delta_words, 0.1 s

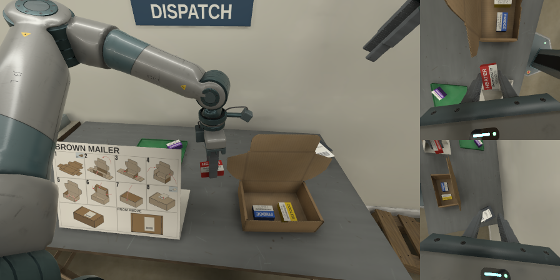R 441 116 526, -21 92 33, 34 -25 91, 44. L 5 420 377, -1 100 1, 15 1 -99, 43. Base. Head 20 39. Camera 621, 0 63 77, 100 0 0

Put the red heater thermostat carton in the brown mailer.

R right 0 L right 73 down 17 near 50 tipnear 1 cw 3 tipright 1 close 5 B500500500
